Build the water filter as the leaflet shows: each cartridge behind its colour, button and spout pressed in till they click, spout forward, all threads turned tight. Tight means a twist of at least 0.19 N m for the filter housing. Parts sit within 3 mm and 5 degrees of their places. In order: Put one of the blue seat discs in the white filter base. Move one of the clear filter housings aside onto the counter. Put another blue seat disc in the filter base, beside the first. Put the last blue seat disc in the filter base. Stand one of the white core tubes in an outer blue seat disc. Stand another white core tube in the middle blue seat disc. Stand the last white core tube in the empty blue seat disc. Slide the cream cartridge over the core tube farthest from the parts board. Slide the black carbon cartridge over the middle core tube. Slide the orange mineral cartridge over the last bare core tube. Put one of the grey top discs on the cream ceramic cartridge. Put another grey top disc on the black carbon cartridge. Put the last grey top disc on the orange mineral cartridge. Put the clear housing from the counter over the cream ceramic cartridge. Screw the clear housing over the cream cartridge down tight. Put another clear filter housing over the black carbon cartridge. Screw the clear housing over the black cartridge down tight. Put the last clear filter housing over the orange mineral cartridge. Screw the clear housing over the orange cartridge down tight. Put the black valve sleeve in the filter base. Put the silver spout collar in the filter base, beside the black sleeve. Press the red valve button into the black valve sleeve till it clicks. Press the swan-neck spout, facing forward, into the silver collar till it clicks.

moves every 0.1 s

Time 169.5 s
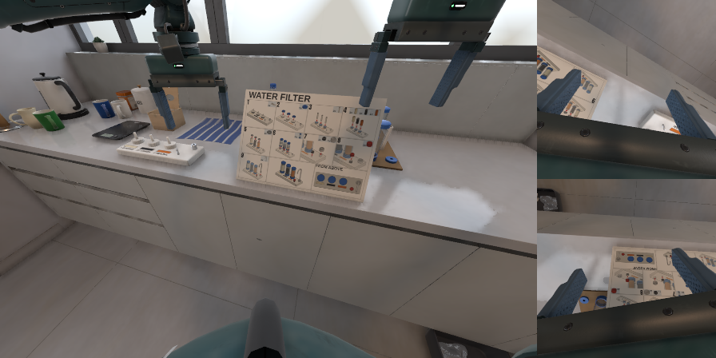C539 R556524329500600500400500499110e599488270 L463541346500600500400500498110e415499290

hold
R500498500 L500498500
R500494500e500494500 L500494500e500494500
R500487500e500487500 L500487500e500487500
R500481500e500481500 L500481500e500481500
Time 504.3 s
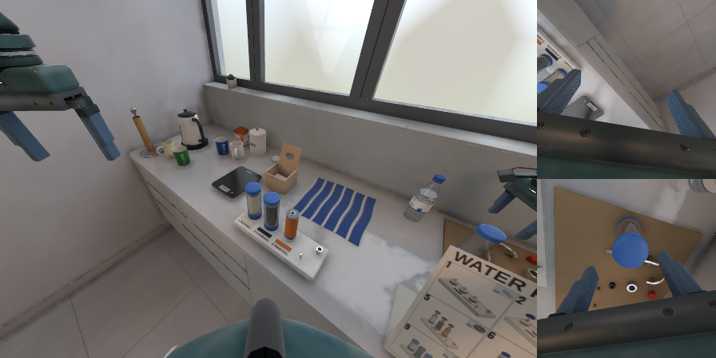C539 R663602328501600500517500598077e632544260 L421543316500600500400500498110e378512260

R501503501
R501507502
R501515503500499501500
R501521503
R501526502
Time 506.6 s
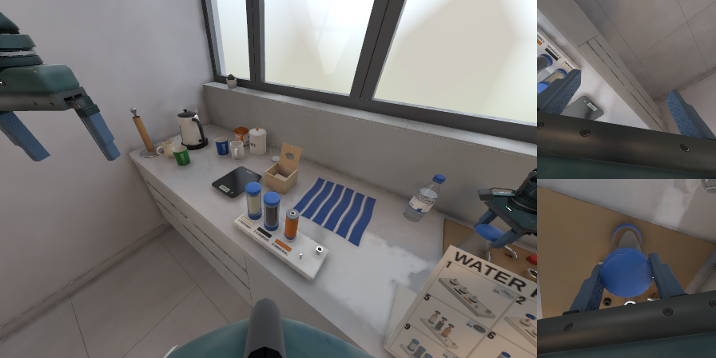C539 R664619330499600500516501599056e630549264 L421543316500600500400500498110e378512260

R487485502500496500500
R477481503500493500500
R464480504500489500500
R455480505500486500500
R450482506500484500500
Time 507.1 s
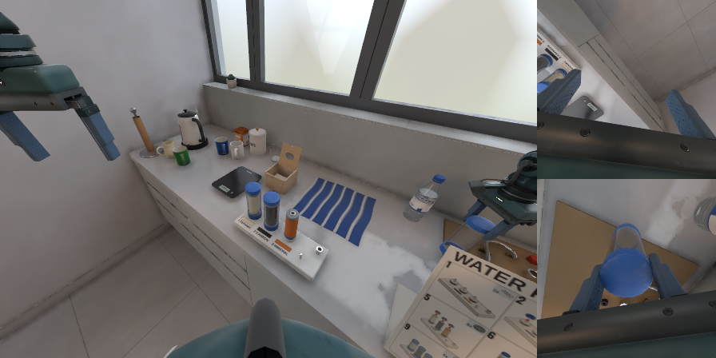C539 R650610331500600500501500600056e632546259 L421543316500600500400500498110e378512260

R448483506500484501500e501493497
R447483506500483501500
R447483507500483501500
R447484506500483500500
R448483506500484500500
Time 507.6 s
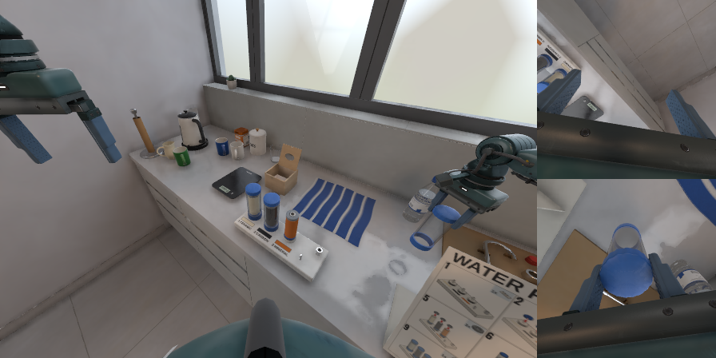C539 R623603335501600500471500596056e632545260 L421544316500600500400500498110e378513260

R448483506500484500500
R447483507499484501500e492493520 Le501500500
R447484507499483501500
R448483506500483500500
R447483506500483500500
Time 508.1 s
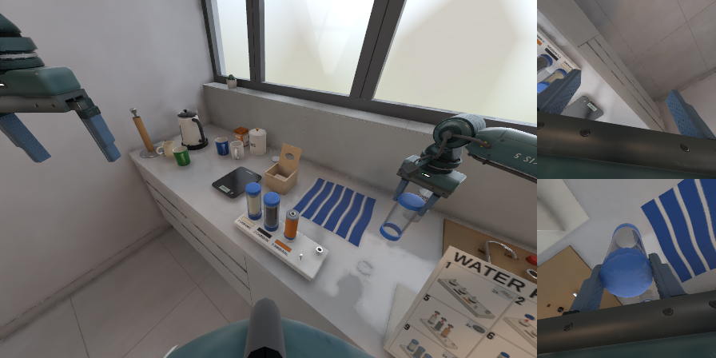C539 R596593338501600500444501583056e628542270 L421543316500600500400500498110e378512260

R447483506500484501500
R447484506500484501500
R448483506500484500500e478490530
R448483506500483500500e476487529
R448483506500483500500e474490529
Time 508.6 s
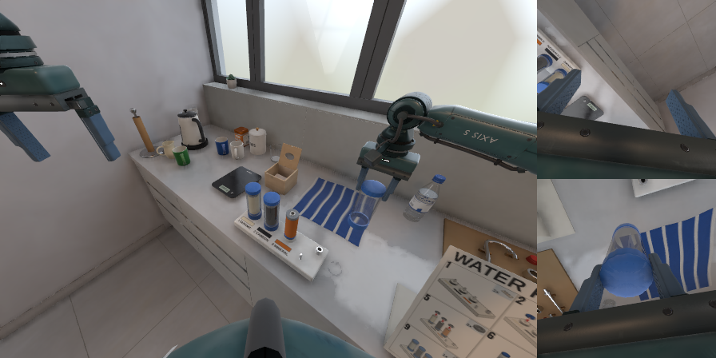C539 R568584341501600500422501563056e618537285 L421543316500600500400500498110e378512260

R448483506500484501500e471492529
R448484506500484501500e468490528
R448485506500484500500
R447485506500483500500
R447490506500483500500
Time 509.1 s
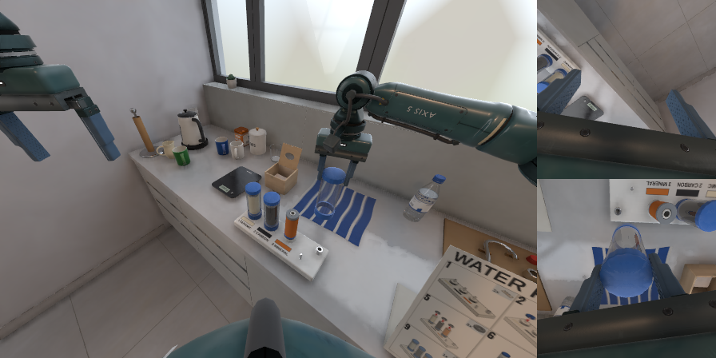C539 R541576344501600500407501537056e600533300 L421543316500600500400500498110e378512260

R449495506501484500500
R457502505501487501500
R466507504500490501500
R480509503500493500500
R490508501
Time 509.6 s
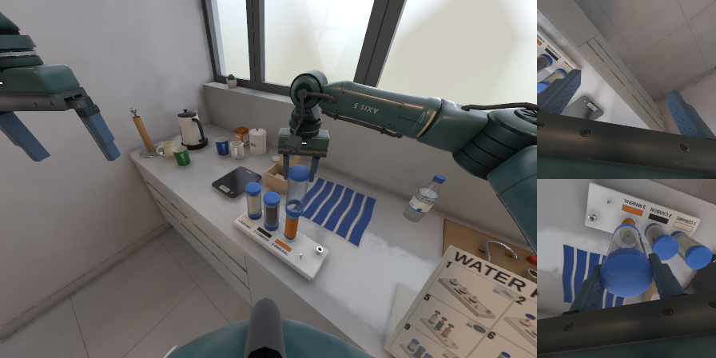C539 R521577346501600500401501516056e584533308 L421543316500600500400500498110e378512260

R496505500
hold
hold
hold
R501500500
R502502501
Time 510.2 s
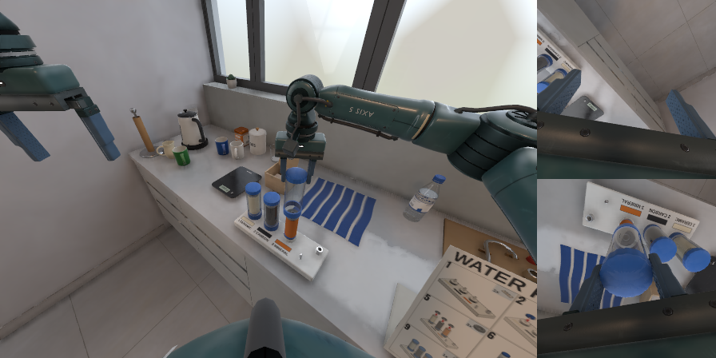C539 R520579346501600500401501515056e584533308 L421543316500600500400500499110e378512260

R502506501500499501500
R502510501
R502516501
R501521501
R500526500
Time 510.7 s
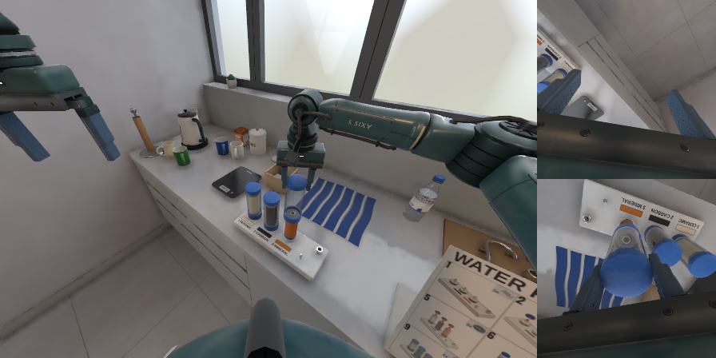C539 R521587347500600500401500514056e585537308 L421543316500600500400500498110e378512260

R500530500
R500533500
R500534500
R500531499
R500526499
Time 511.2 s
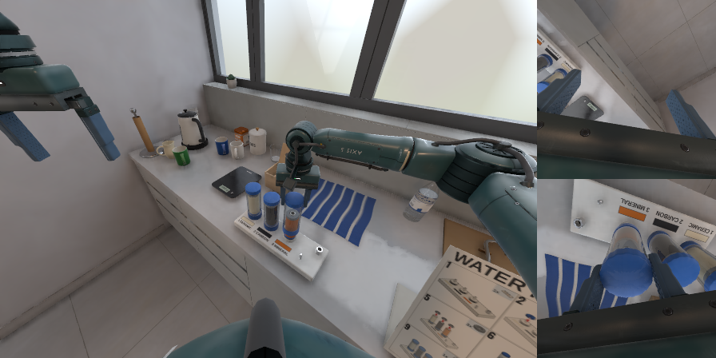C539 R521603347500600500401500514056e585545308 L421543316500600500400500498110e378512260

R500518500
R500511500
hold
R500501500
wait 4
R500500500
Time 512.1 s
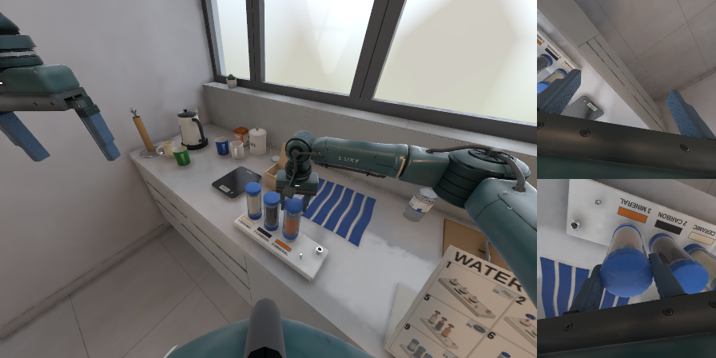C539 R521608347500600500401500515056e585548308 L421543316500600500400500499110e378512260

R500502500
R499504500
R499505500500500499500
R500505500
R500505500
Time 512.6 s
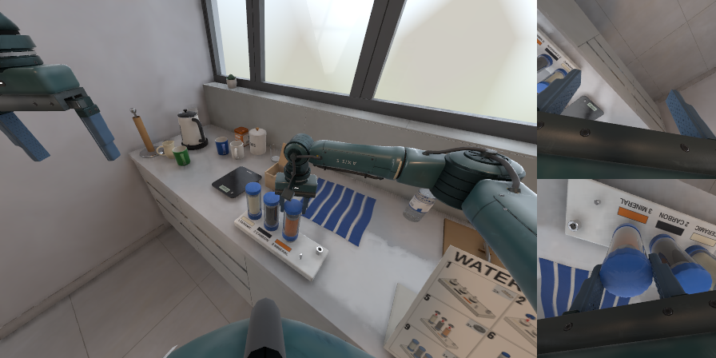C539 R520610347501600500401501514056e585549308 L421543316500600500400500498110e378512260

R500505500
R500504500
R500504500
hold
R500501500
R500500500
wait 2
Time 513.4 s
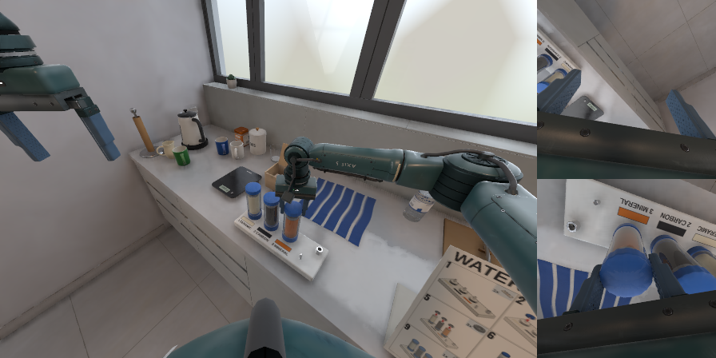C539 R521612347501600500401501515056e584550308 L421543316500600500400500499110e378512260

hold
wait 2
R499500500500514500500
R499500500501529500500
R500500500501543500500
R500499500501552500500
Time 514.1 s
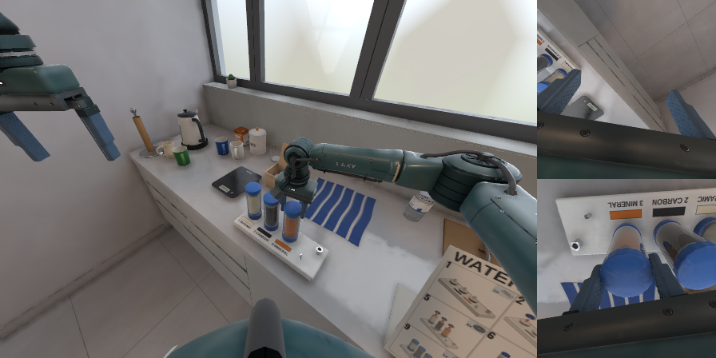C539 R521612347501600500418501557056e584550308 L421543316500600500400500498110e378512260

R500499500501557501500
R499499500501558501500
R499499500501558500500
R499499500502558500500
R500499500502558500500
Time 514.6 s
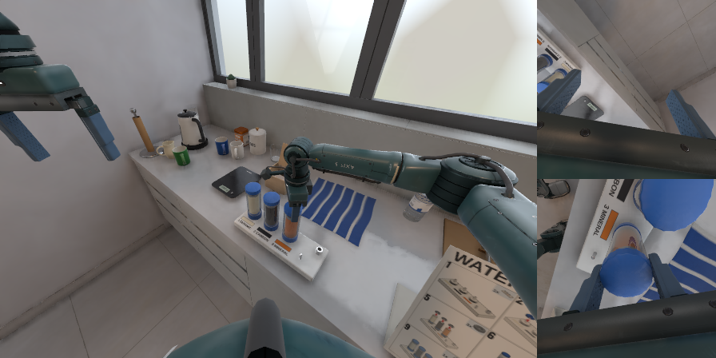C539 R521612347501600499507501600056e584551308 L421543316500600500400500498110e378512260

R500499500502558500500
R500499500502558500500
R500499500502559500500
R500499500502559499500e501497500
R500499500502559499500
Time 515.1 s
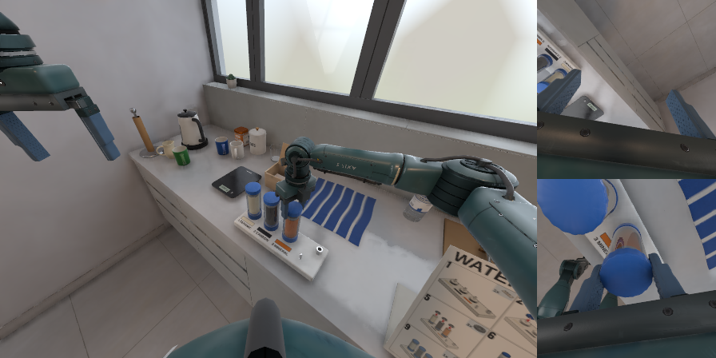C539 R521612347499600499585501553056e585553308 L421543316500600500400500498110e378512260

R500498500501558499500
R500498500501558498500
R500498500500558498500
R500498500500559499500
R500498500500559499500
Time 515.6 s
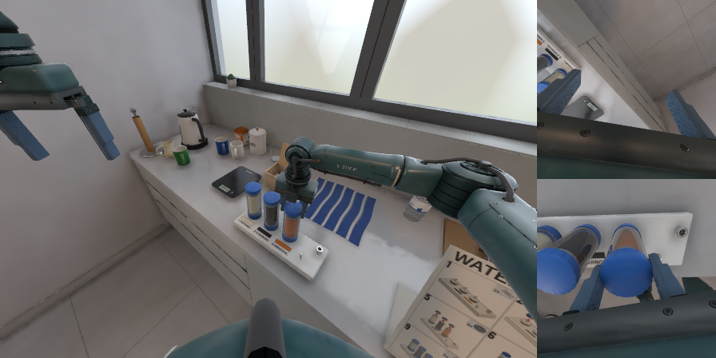C539 R521612347499600501583501445056e585554307 L421543316500600500400500499110e378512260

R500498500500558499500
R500498499500558499500
R499498499500557499500
R499498500500549499500
R499498500500537500500
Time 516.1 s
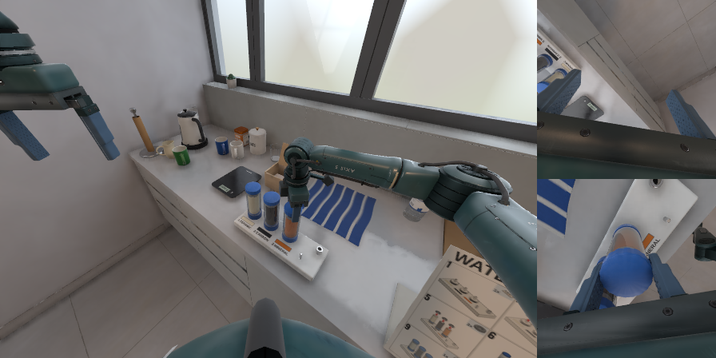C539 R521612347501600501510501400056e585555307 L421543316500600500400500499110e378512260

R499498500500521500500
R499497500500508500500
hold
hold
R500499500
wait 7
R500500500500500500513
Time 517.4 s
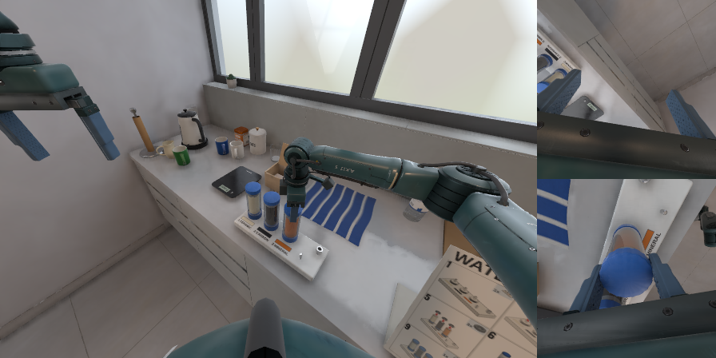C539 R521612347501600501491501400056e585556308 L421543316500600500400500498110e378512260

hold
hold
hold
R500500500500497500500
R500499499500485500500
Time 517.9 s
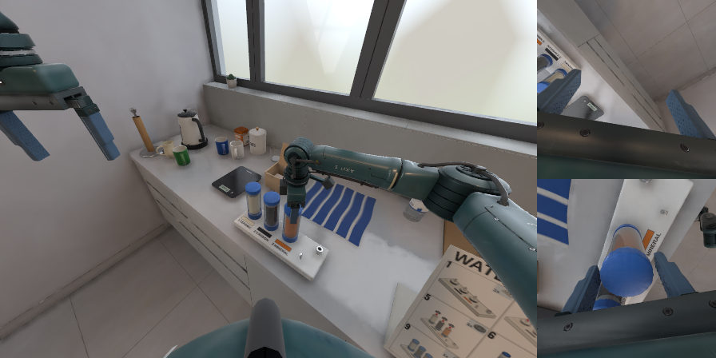C539 R521612347501600501494501400069e585556308 L421543316500600500400500498110e378512260

R500498499499470500500
R500499500499456500500
R500500500500447500500
R500500500500442500500
R500500500500441500500
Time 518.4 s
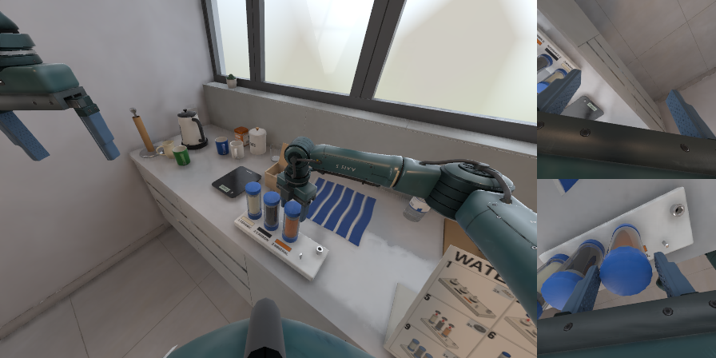C539 R521611347500600501572500431069e585554308 L421543316500600500400500498110e378512260

R500500500499442500500
R500500500499442500500
R500500500500442500500
R500500500500442500500
R500500500500442500500
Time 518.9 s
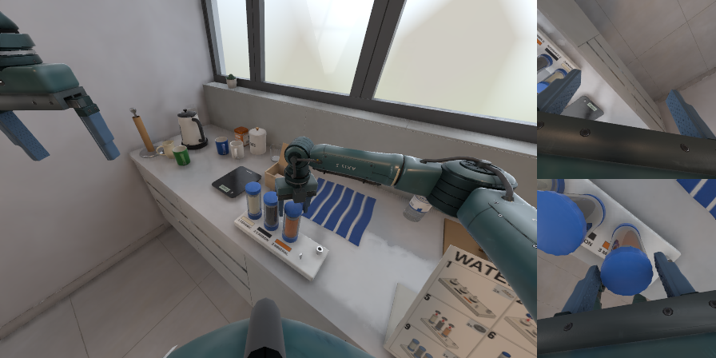C539 R521611347500600500596500527069e585553308 L421543316500600500400500498110e378512260

R500500500500442500500
R500500500500442500500
R500500500499441499500
R500500500499441499500
R500500500499442500500
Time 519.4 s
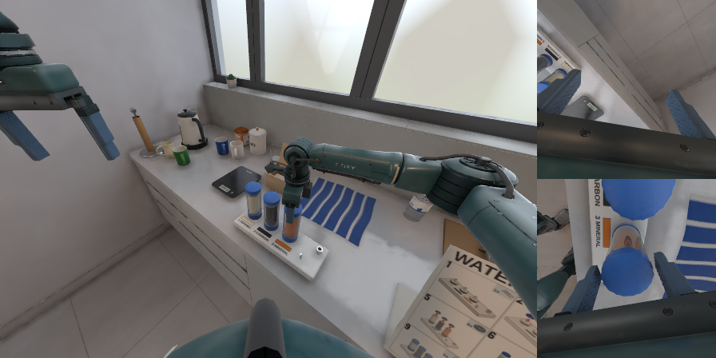C539 R521612347501600500534499594069e585552308 L421543316500600500400500498110e378512260

R500500500500442500500
R500500500500442500500
R500499500499442500500
R500500500499442500500
R500500500499442500500
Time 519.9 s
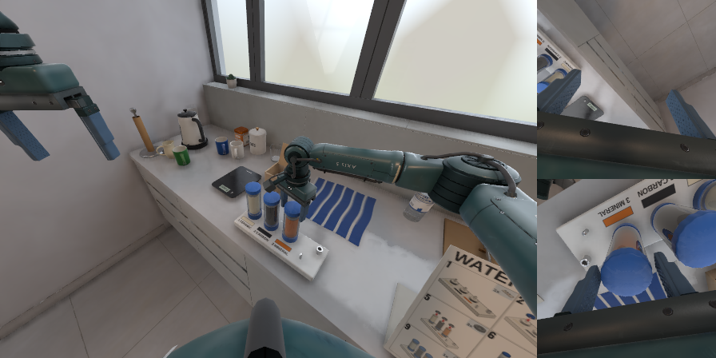C539 R521611347500600500429500570069e585551308 L421543316500600500400500499110e378512260

R500500500500442500500
R500500500500442500500
R500500500500441500500
R500500500499442499500
R500500500499444499500
